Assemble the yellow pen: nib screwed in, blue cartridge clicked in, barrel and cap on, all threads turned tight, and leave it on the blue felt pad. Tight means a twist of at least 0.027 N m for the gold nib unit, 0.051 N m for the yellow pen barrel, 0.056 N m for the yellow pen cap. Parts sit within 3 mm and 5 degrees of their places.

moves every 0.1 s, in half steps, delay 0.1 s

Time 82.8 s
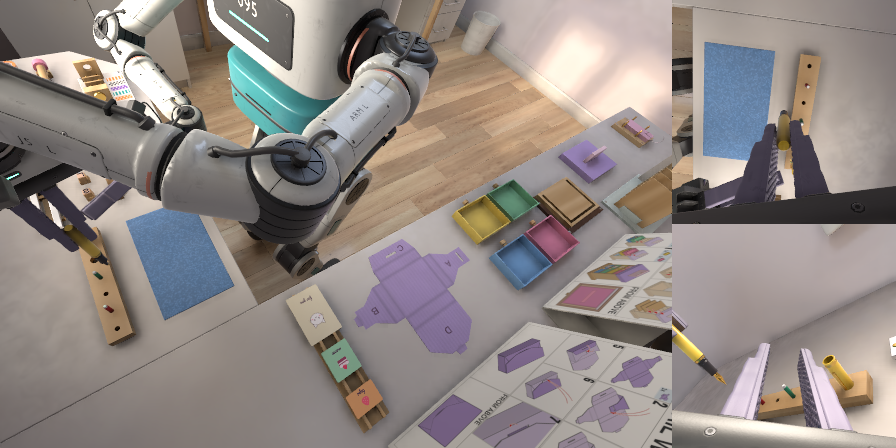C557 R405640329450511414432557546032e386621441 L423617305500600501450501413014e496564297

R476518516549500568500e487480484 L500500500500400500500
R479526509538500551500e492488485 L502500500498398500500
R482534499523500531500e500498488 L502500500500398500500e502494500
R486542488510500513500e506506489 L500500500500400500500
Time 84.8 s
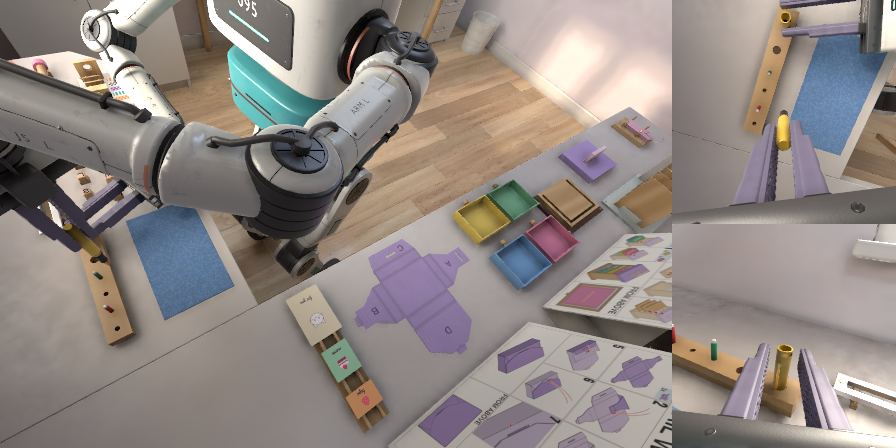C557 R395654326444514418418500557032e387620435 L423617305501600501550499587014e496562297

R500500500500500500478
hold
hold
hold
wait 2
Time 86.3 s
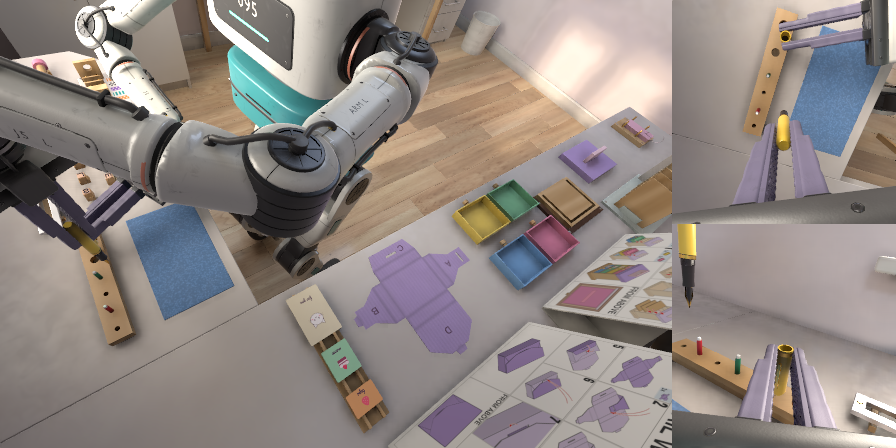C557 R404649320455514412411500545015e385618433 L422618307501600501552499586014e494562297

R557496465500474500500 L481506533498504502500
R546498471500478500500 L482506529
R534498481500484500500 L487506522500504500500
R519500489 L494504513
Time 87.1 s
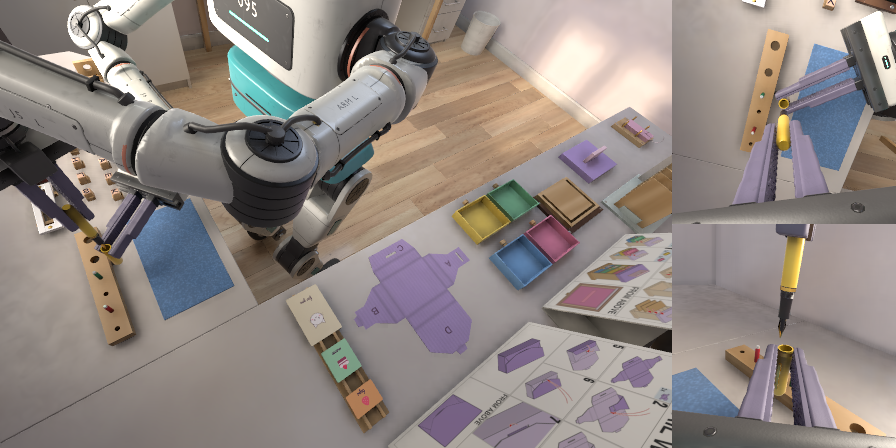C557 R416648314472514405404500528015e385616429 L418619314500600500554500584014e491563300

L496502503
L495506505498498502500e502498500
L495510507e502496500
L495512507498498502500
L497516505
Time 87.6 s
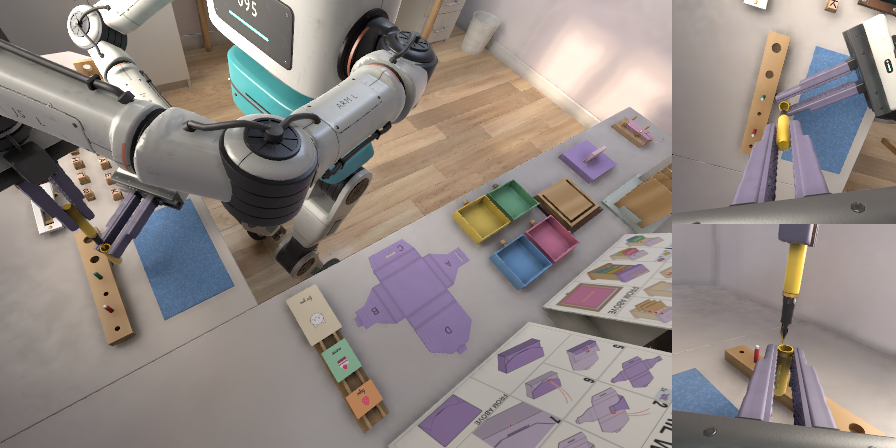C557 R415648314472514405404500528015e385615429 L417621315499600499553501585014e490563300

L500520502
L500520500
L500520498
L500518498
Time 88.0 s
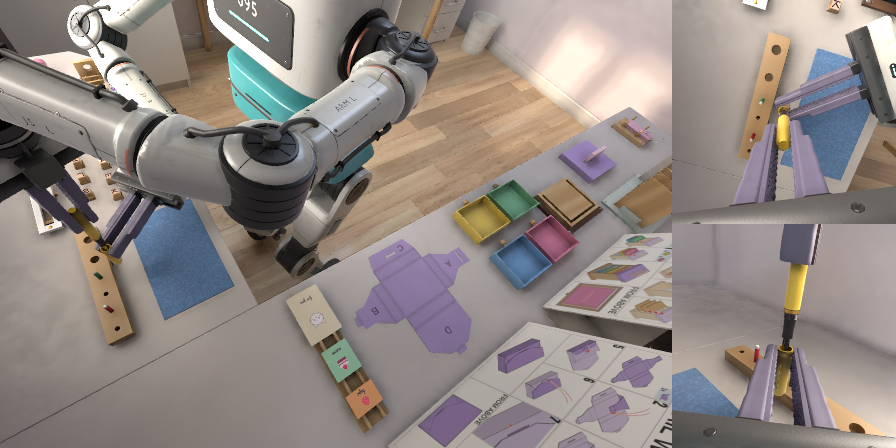C557 R415648314472514405404500528015e385616429 L416625316499600499553501585014e490565300

L500514500
L500510500
L500508500
L500506500
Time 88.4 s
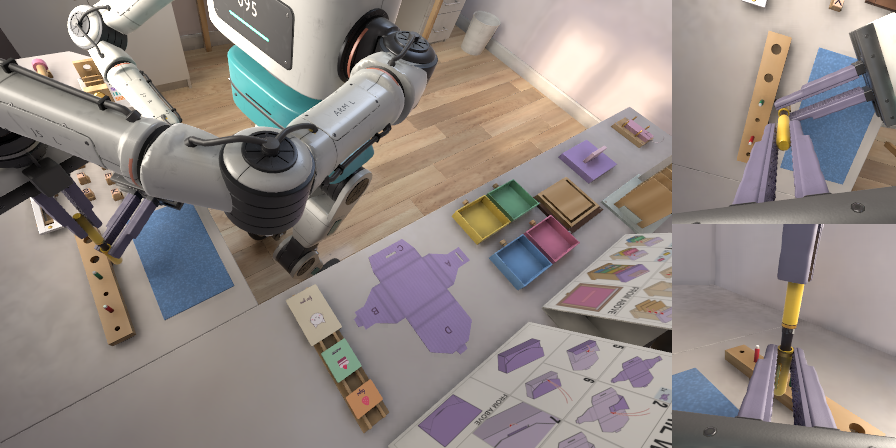C557 R415648314472514405404500528015e385616429 L416628316499600499553502585014e490566299

hold
hold
hold
L500506500
L500512500
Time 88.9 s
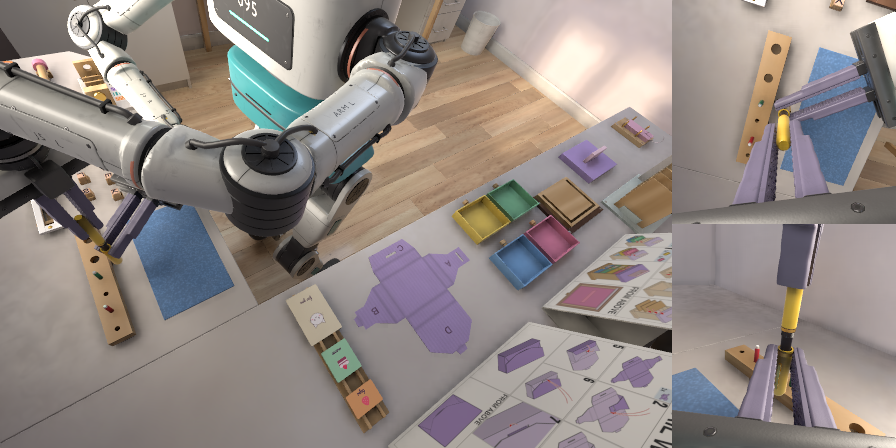C557 R415648314472514405404500528015e385616429 L416629316498600499553502585014e490567299

L500514500
L500514498
L500514498
L500514500500508500500
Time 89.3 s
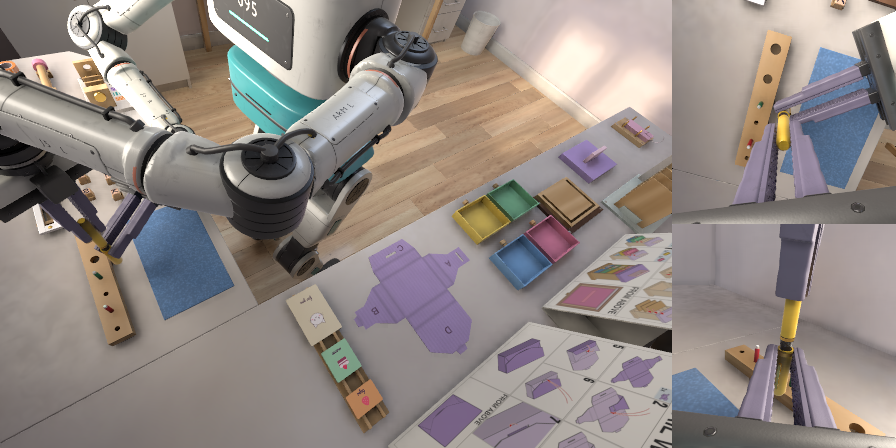C557 R415648314472514405404500528015e385616429 L416632315499600499553502585014e491569299

L500508500500550500500
L500504500498594498500e502496500
L500502500498612498500
L498500500497616496500
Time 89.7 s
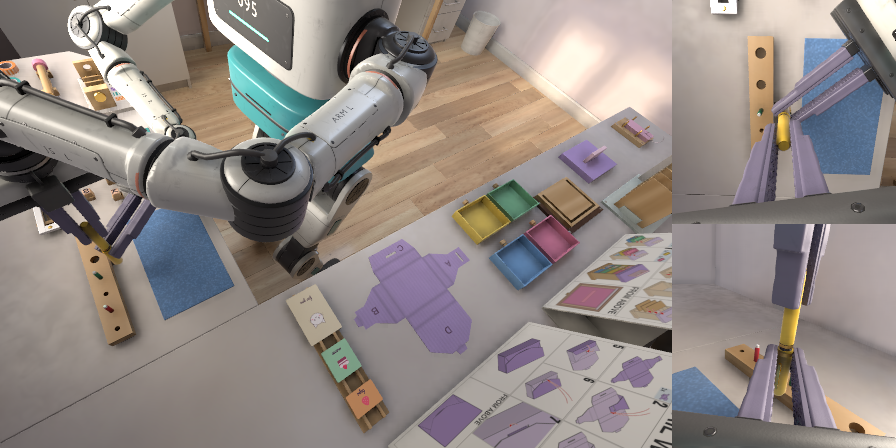C557 R416648314472514405404499528015e385616429 L416634315499600499586502551014e491569299

L498500500497618496500
L500502500499618496500e496500503
L500502500499616496500
L500502500497616496500
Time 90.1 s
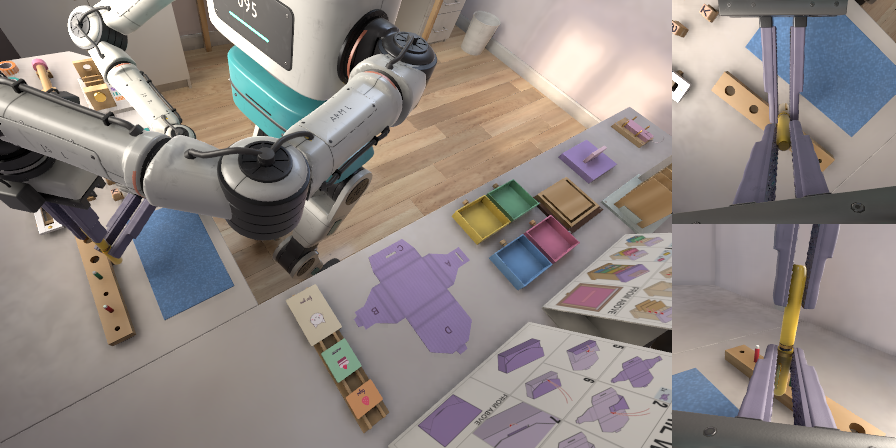C557 R415648314472514405404500528015e385615429 L416633315499600499593500464014e490569300

L502502500497618496500e496498503
L502502500497618496500
L500502500497618496500
L500500500497616496500e496494503
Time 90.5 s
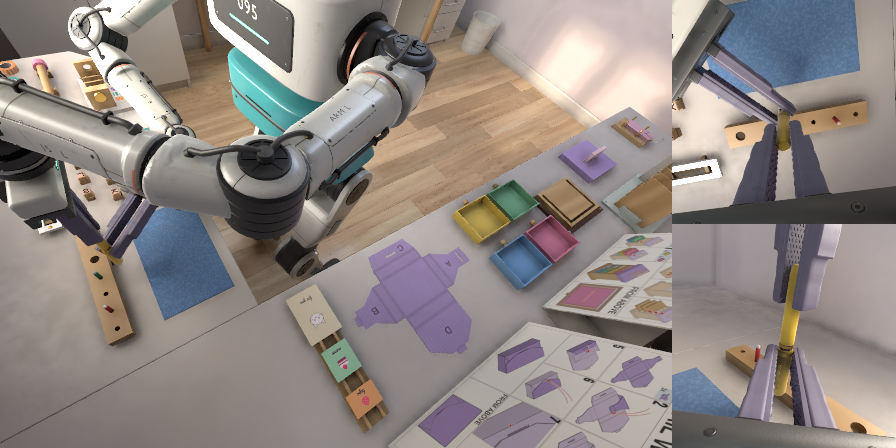C557 R416648314472513405404500528015e384616429 L416634316499600499530499405014e490570300

L502502500497616496500
L502502500497618496500
R498500500502502500500 L502502500497618496500
L502502500495618497500e500494500
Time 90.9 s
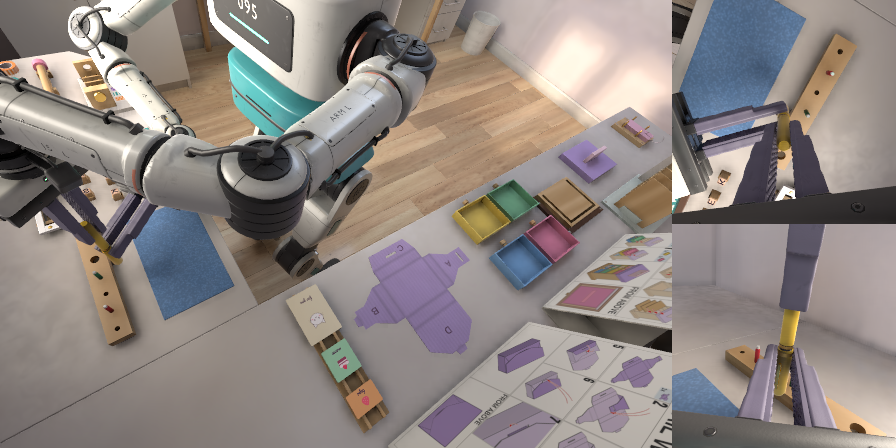C557 R415648314472513405404500528015e385616429 L416633316499600499445499417014e490570300

L502502500495618497500
L502502500497616496500
R500502500 L502504500497616496500
L502502500498618498500e502500498
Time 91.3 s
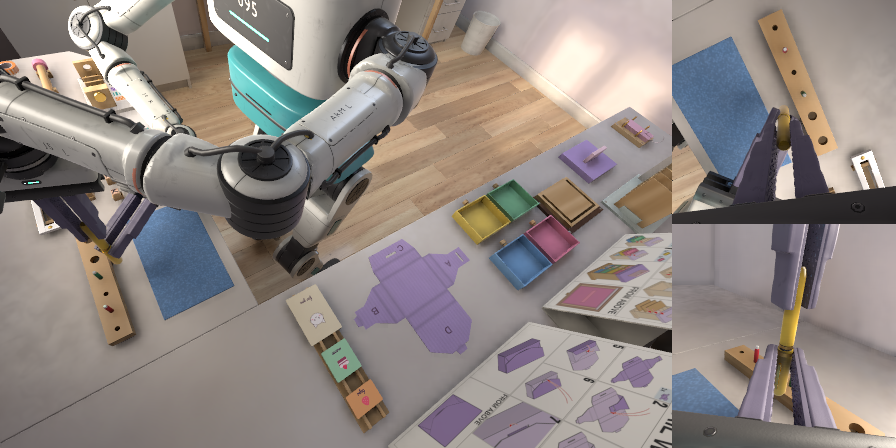C557 R415648314471514405404500529015e385616429 L416634316499600498400499491014e490570300

L502502500498618498500
L500502500497616496500
L500502498497616496500e502498500
L500502500498618498500
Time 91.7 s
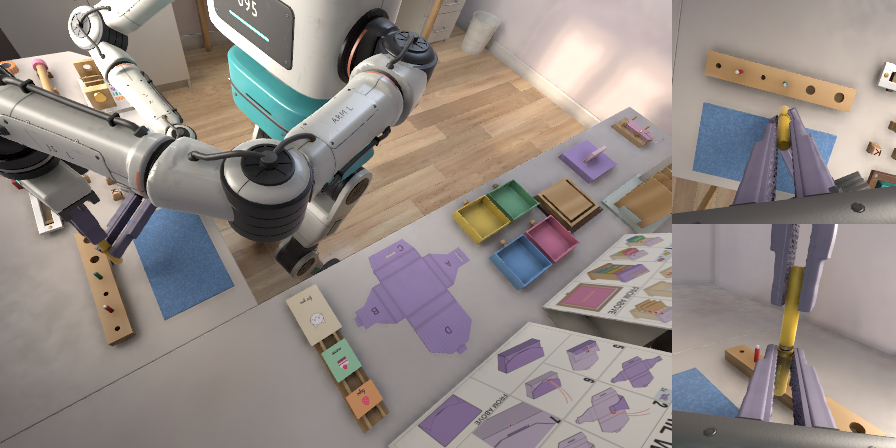C557 R415648314471514405404500529015e385616429 L416634316498600498431500572014e490570299

L502500500498618498500
L502502500497610496500e502496500
L500502498498568498500
R498500500
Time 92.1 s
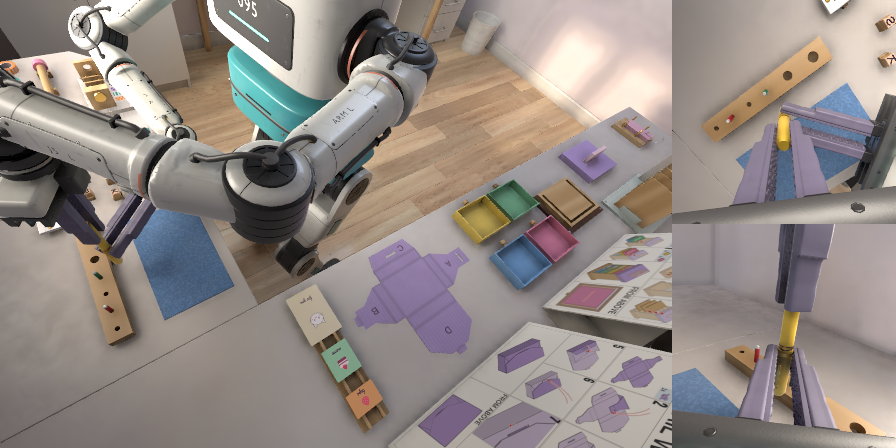C557 R416648314471513405404500529015e385616429 L416634316498600499506501600014e491569299

hold
hold
L502502500498500498510
L502502500498500498508
hold
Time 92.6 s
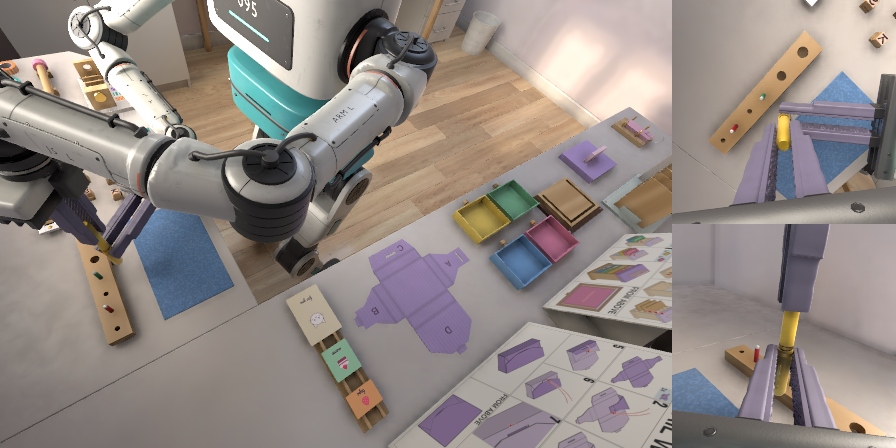C557 R416648314471514405404500529015e385616429 L416634316498600499510501599014e491569299

hold
L498498500500476502500
L498498500500432502500
L498498500500404502500
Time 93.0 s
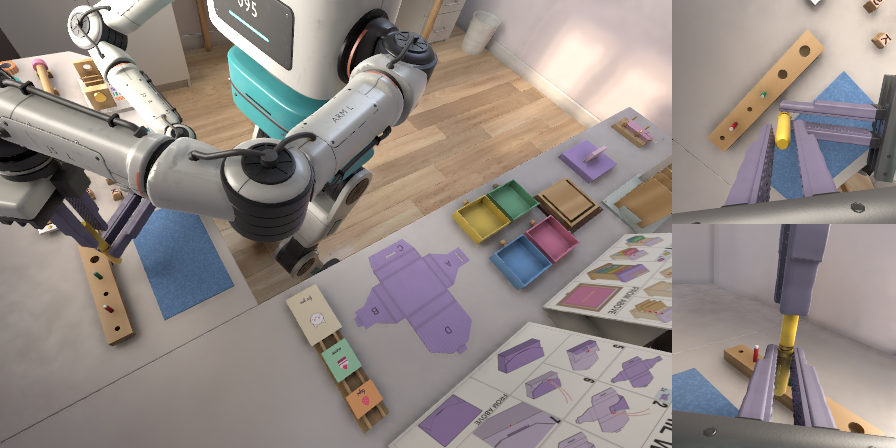C557 R415648314471514405404500529015e385616429 L416634315498600498495501600022e491569299

L498500500500396502500e498494502
L500500500502392502500
L500498500502392502500
L500498500502394502500
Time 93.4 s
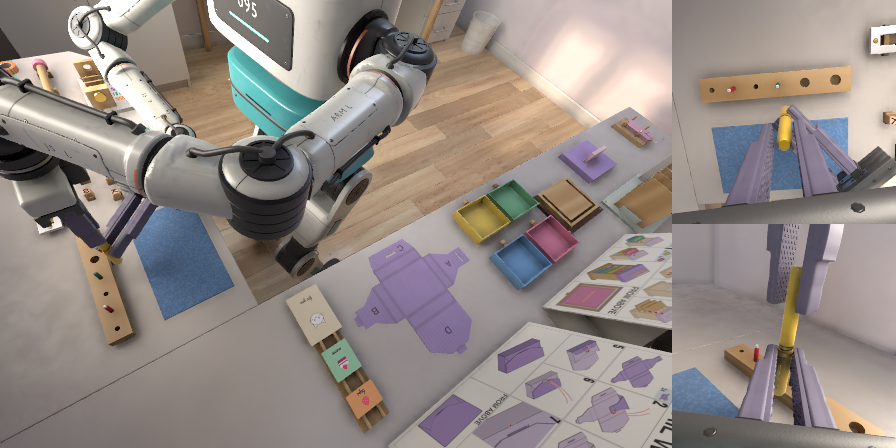C557 R415648314471514405404500529015e385616429 L416634315499600498425500566022e490569300

L500500500500394502500e502500500
L500500500500394502500
L500500502501394504500e498496500
L500500500501392504500
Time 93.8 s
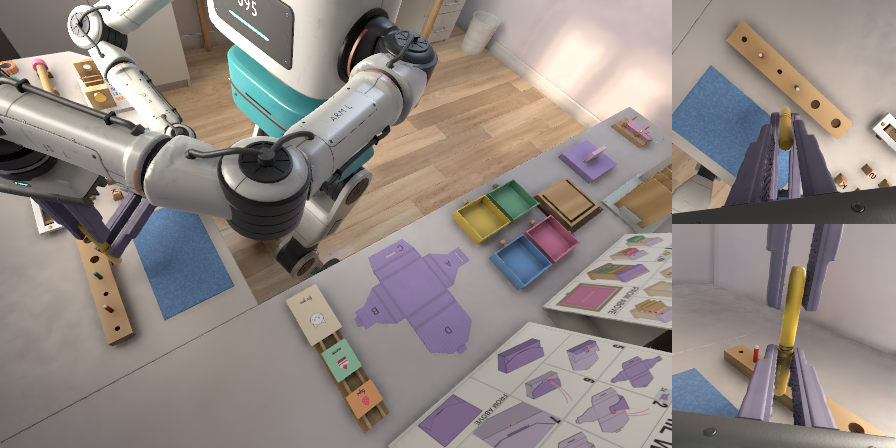C557 R415648314471514405404500529015e385616429 L416634316499600498400499491022e490569300

L500498500502392502500
L500500500502394502500e496498503
L500500500500394502500
L500498500500394502500
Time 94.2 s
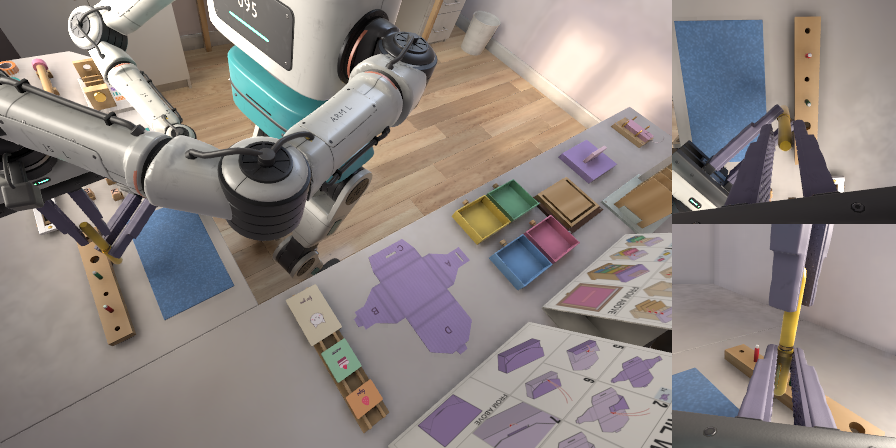C557 R415648314471514405404500529015e385616429 L416634315499600498439498421022e490569300

L500498500501394504500
L500500500503392504500e504496497
L500500500503392504500
L500500500500394502500
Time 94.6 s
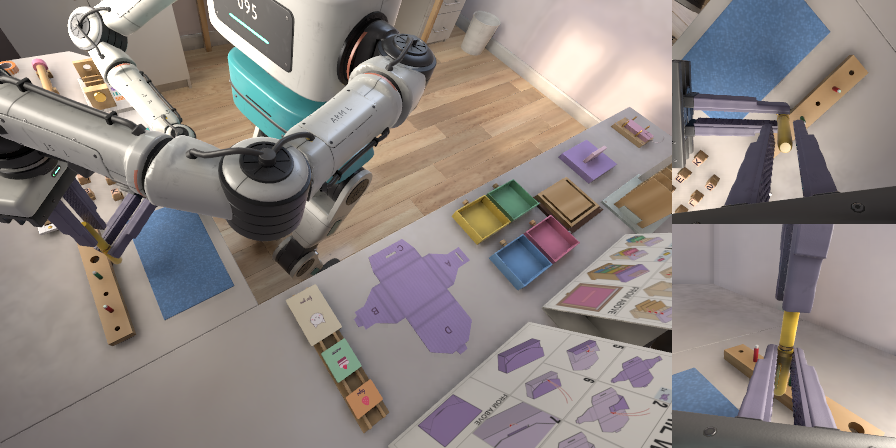C557 R415648314471514405404500529015e385616429 L416633315499600498516499401022e490569299

L500502500502394502500e500502500
L500500500502418502500
L500500500500460502500
hold
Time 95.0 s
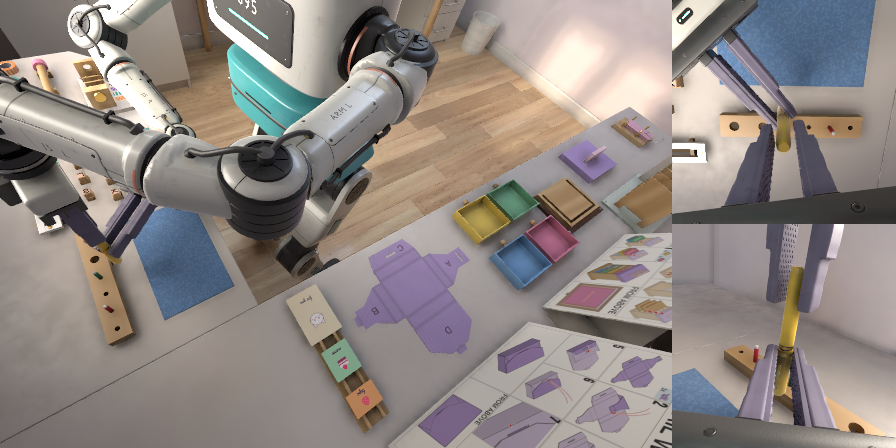C557 R415648314471514405404500529015e385615429 L416633316499600498574500433022e490569300

L500500500500500500500
hold
L500498500500502500488
hold
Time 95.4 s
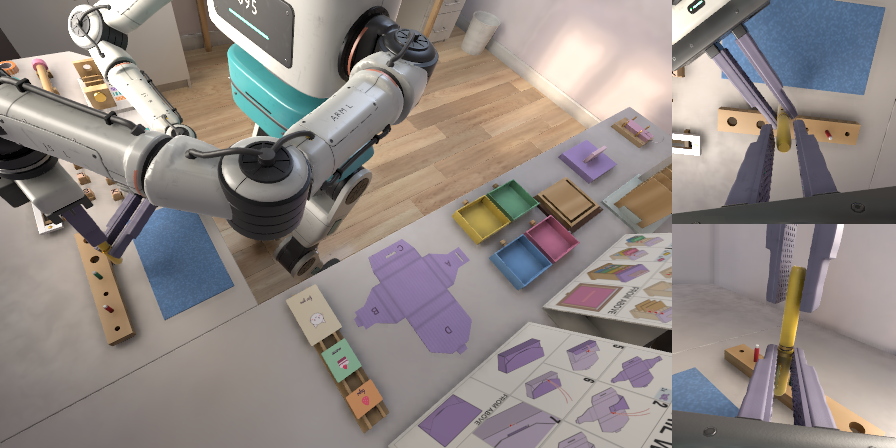C557 R415648314471514405404500529015e385615429 L416633316499600498575500434022e490569300

L500500500500500500500
hold
hold
hold
L500500500500526498496
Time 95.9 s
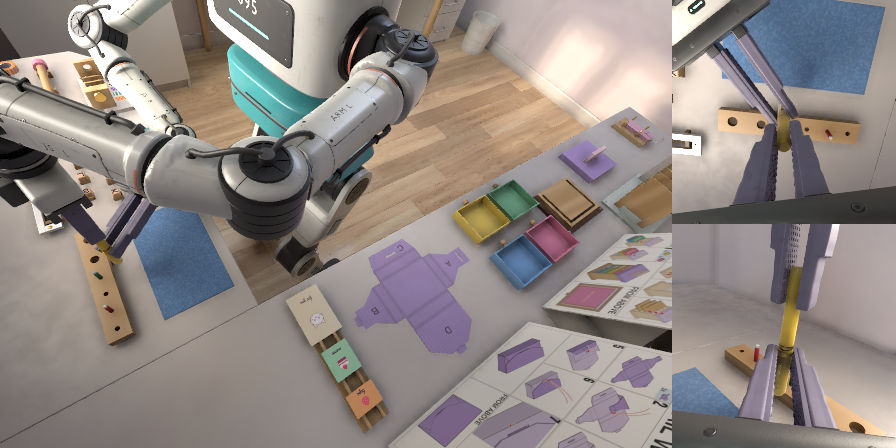C557 R415648314471514405404500529015e385615429 L416633316499600498575500434014e490569300

L500500500500574498505
L500500500498606498500e500496500
L502500500497616496500
L500500500497618496500
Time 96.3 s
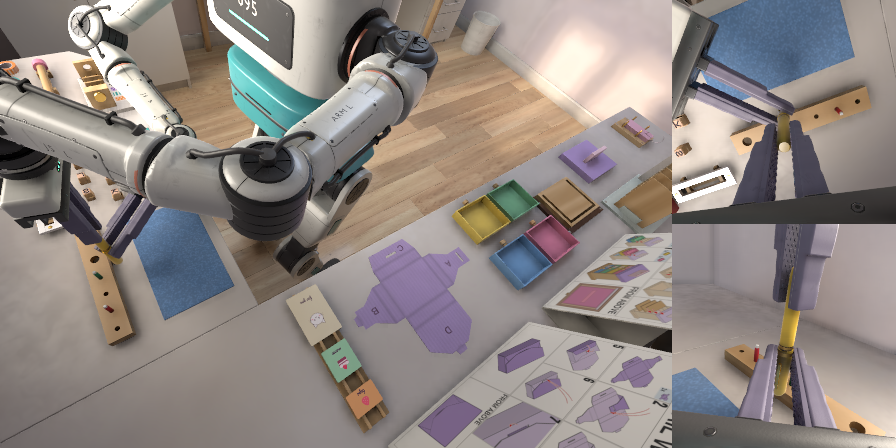C557 R415648314471514405404500529015e385616429 L416633316498600499514499401014e490569299

L500502500497618496500e496496503
L502502500497616496500
L502500500495616497500
L500500500495618497500
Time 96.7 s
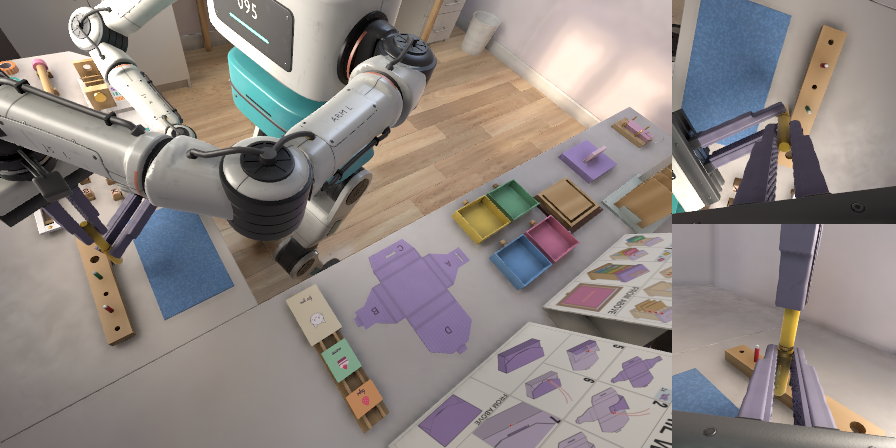C557 R415648314471513405404500529015e385616429 L416633316498600499432498427014e490569299

R500500500502500502500 L500502500497618496500e494498503
L500502500497618496500
L500502500498618498500
L500502500498618498500e498498500
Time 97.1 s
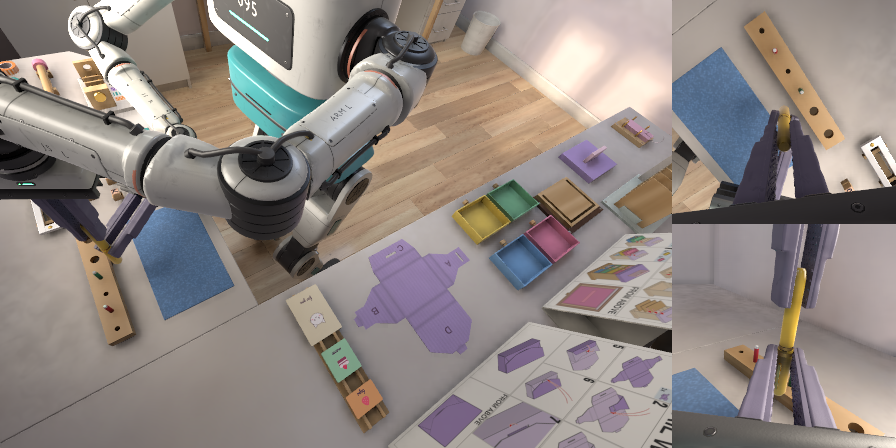C557 R415648314471514405404499529015e385616429 L416633316499600499400499509014e490570300

L500500500498616498500
L500500500497616496500
L502502500497618496500
L502502500497618496500e500498500
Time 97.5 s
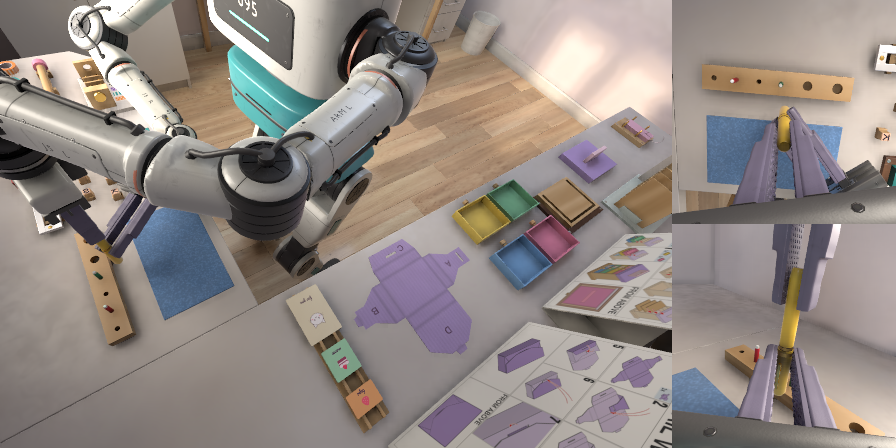C557 R416648314471514405404500529015e385616429 L416633316499600498444501583014e490570300

L502502500497618496500
L502500500497590496500
L502502498500542498500
R500500500 L500500498500512498500
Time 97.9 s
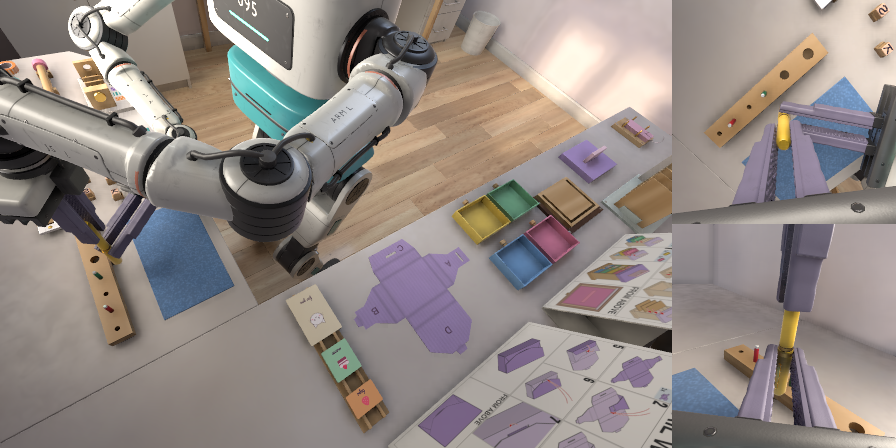C557 R415648314471514405404499529015e385616429 L416634316499600499504501600014e490570299

hold
hold
L500500500498500500516
hold
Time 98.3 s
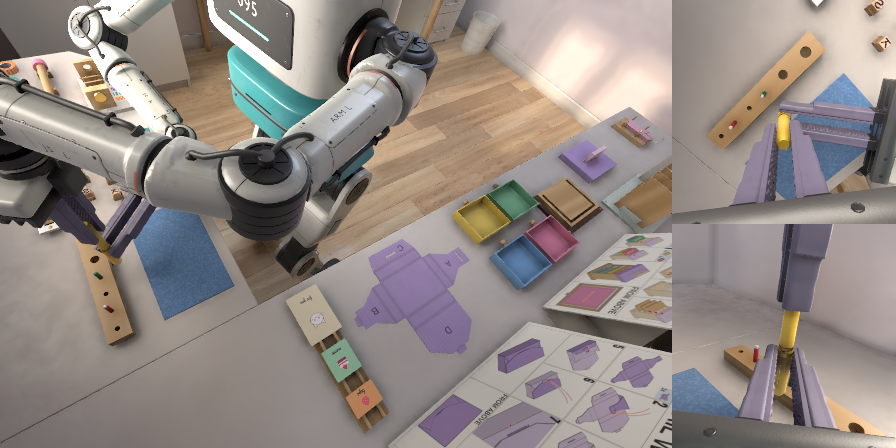C557 R415648314471514405404499529015e385616429 L416633316499600498505502600014e490570300

hold
hold
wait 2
L500498500
L500492500
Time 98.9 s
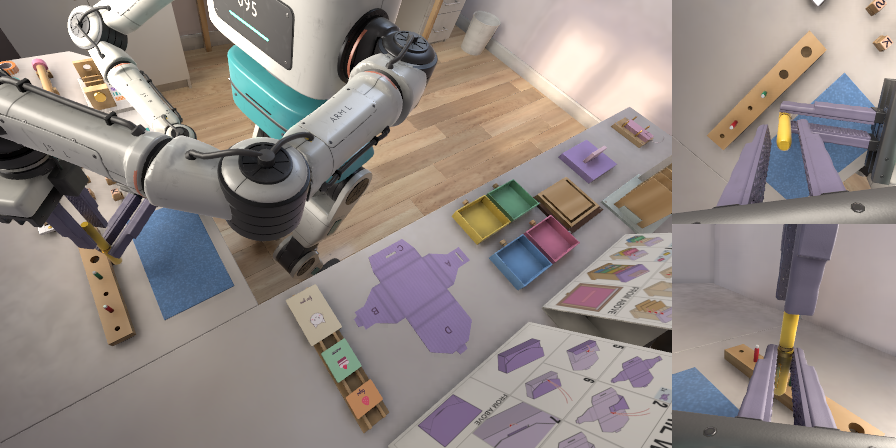C557 R415648314471514405404499529015e385616429 L416634316499600498505502600030e490570300

L500480498
L503468495500498500500
L510460486500494500500e513474494
L522456470500490500500
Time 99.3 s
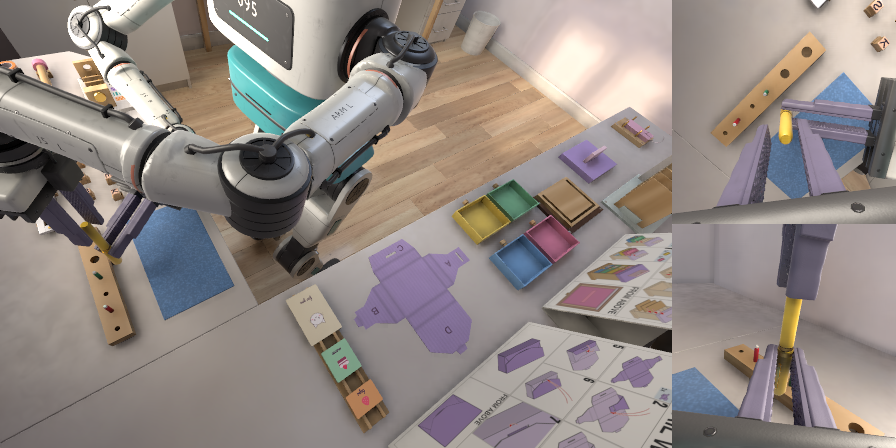C557 R415648314471514405404499529015e385616429 L417628315499600498504502600030e491566299

R502502502506500499500 L535458452502482500500
R507506505516500500500 L546464432502474500500
R513510506528498500500 L555470419500470500500
R520514509540498500500 L560472412500468500500e565488472
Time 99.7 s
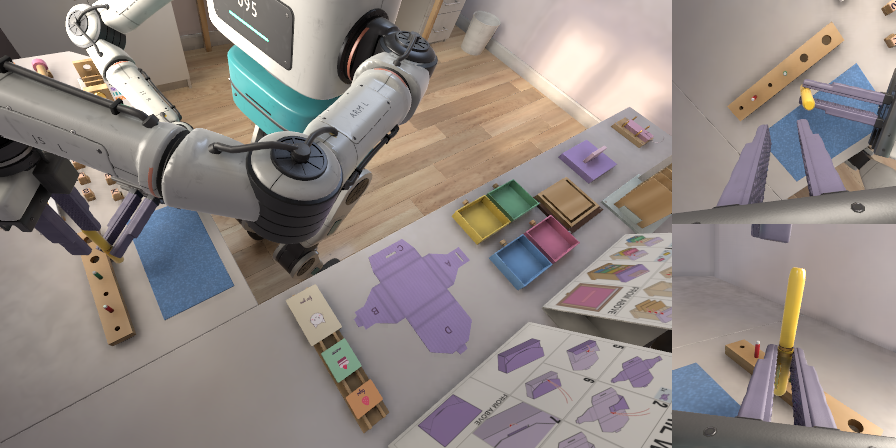C557 R416649314471522407404497529015e383613427 L425620303499600499488501599030e501563294

R522516515550498498500 L563474410500468500500e565486476
R527518518556496498500 L563474410500466500500e560490481
R527520520560492497500 L563474410500466500500e556490485
R528520522560492497500 L563474410500468500500
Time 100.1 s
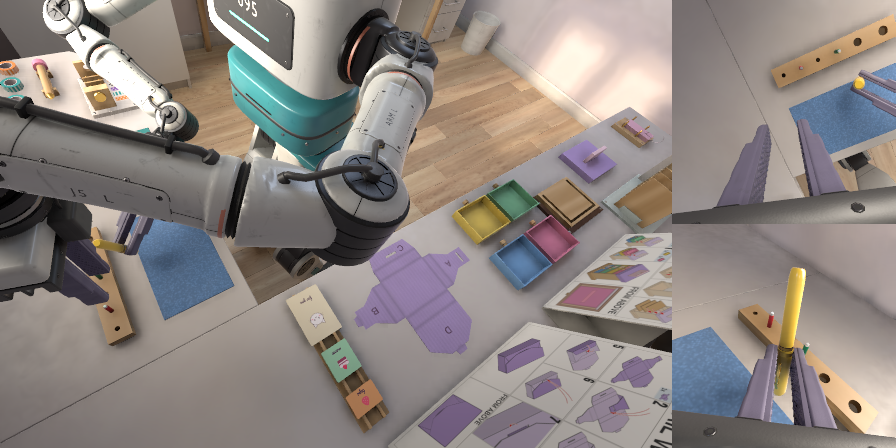C557 R421652318474556421403487523015e381601416 L439614283499600499463501593030e515560289

R530518524560492495500 L558476416500470500500
R530518526560490493500 L548478428500474500500
R530516528559488491500 L536484446500480500500
R531514530557488489500 L527490464498486500500
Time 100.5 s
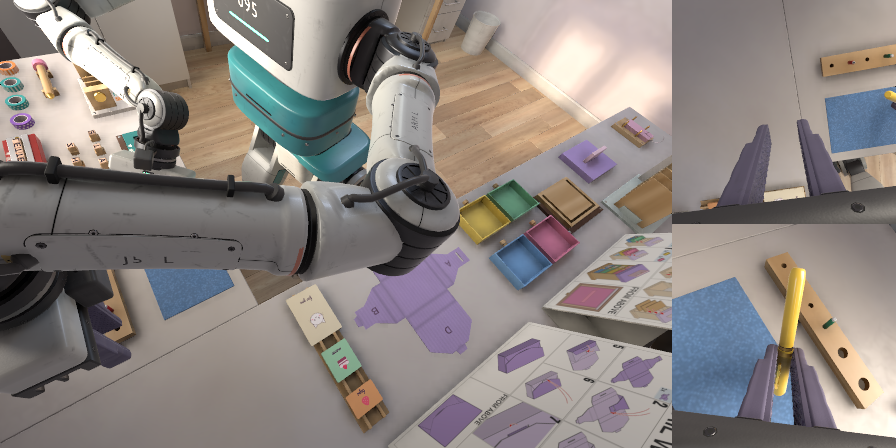C557 R428656323481586452402483508015e385590403 L451608266499600499444500583030e522559288

R531512530557488489500 L515494480498492498500
R530510528557486487500 L505498491
R528508526553486486500
R526508522545488487500 L500502500500500500500
